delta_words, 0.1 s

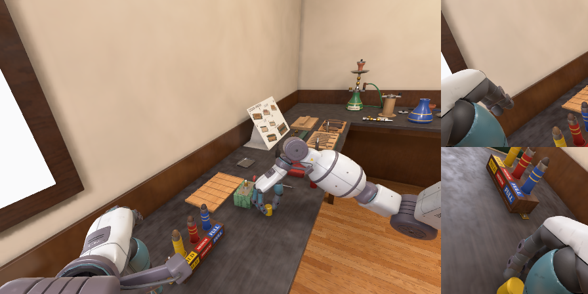R 135 559 659, 1 100 0, -98 1 -18, 20, tips 21 36 153, 34 76 155, 9 76 155. L -181 328 289, 1 89 46, 48 40 -78, 119, tips 22 14 152, 30 -130 154, 6 -130 154. Base. Camera 592, -4 40 92, 100 10 0

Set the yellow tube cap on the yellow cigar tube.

R up 5 close 15t502516495i499492498m499492497 L right 0 B500500500
